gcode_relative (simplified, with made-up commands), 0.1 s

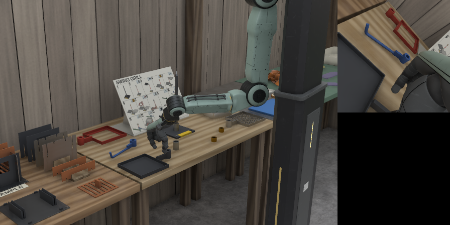R 408 234 64, -2 -17 -98, 99 -14 0, 26, tips 20 25 148, 19 87 150, 8 52 89, -13 49 80. Base. Camera -789 1688 887, 58 -74 -33, -79 -62 0

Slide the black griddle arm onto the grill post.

G91 G1 X0.7 Y0.1 Z-7.0 A0.0 B0.0 C0.0 S19.7
M100 (index) 1.1 -2.2 0.1
